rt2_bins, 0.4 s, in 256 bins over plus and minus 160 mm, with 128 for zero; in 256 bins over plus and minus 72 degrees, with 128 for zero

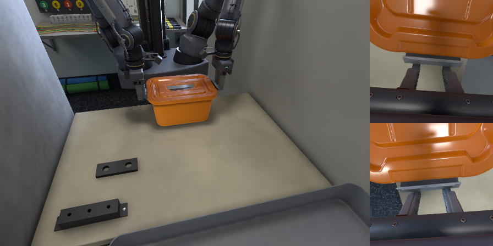R 311 -159 132, 0 0 -100, 99 -12 0, 38. L 349 180 140, 0 0 -100, -99 11 0, 38. Base. Camera 1025 -209 557, -72 25 -64, 32 95 1

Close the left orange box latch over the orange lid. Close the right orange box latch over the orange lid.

0 129 134 138 128 128 128 168 127 123 132 128 128 128 167 128 128 128
